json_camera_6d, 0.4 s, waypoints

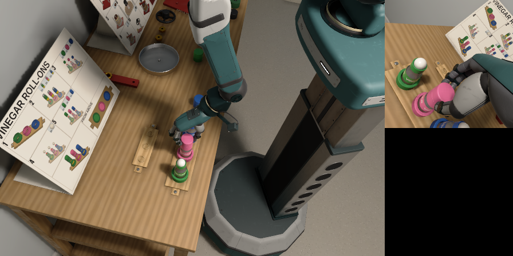R -17 34 1022, -7 57 82, -98 9 -15, 31, tips 14 23 124, 24 69 126, 6 68 125. Base. Camera 987, 8 -54 -84
{"arm": {"position": [-0.017, 0.034, 1.022], "rotation": [0.163, 0.818, -0.552, -0.984, 0.095, -0.151], "gripper": 0.031, "thumb": [0.014, 0.023, 0.124], "index": [0.024, 0.069, 0.126], "middle": [0.006, 0.068, 0.125]}, "base": [0.000, 0.000, 0.000]}

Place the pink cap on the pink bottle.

{"arm": {"position": [-0.017, 0.035, 1.022], "rotation": [0.163, 0.818, -0.552, -0.984, 0.095, -0.150], "gripper": 0.036, "thumb": [0.014, 0.019, 0.124], "index": [0.024, 0.072, 0.126], "middle": [0.006, 0.071, 0.125]}, "base": [0.001, 0.000, 0.001]}
